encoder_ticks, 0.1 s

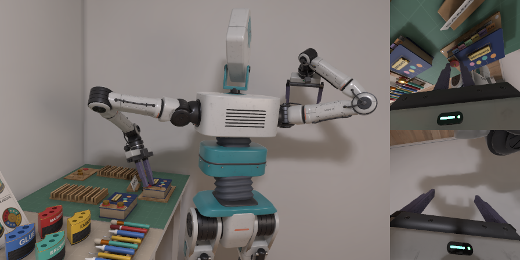R joints 73 135 5 134 -44 109 -120, 152 -391 475, 46 -32 -82, 58 81 1, 128. L joints 25 100 -58 127 105 -68 -117, 177 345 72, -34 -31 -89, 67 -74 0, 29. Torso joints 399. Base. Camera -1095 462 561, 95 -24 -17, -23 -97 6
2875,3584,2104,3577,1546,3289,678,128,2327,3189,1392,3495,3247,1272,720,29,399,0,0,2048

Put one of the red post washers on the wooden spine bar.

2875,3584,2104,3577,1546,3289,678,128,2327,3189,1392,3495,3247,1272,719,41,399,0,0,2048
